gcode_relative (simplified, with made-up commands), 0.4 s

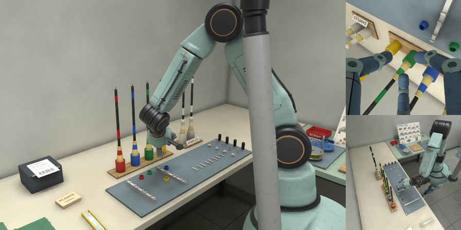R 418 58 113, 44 -53 -72, 44 83 -34, 38, tips 0 -27 147, 23 14 147, -23 14 147. Base. Camera -342 762 603, 67 -67 -33, -71 -71 1

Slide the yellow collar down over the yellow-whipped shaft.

G91 G1 X-13.4 Y7.8 Z-8.3 A18.3 B-4.4 C-25.7 S37.8
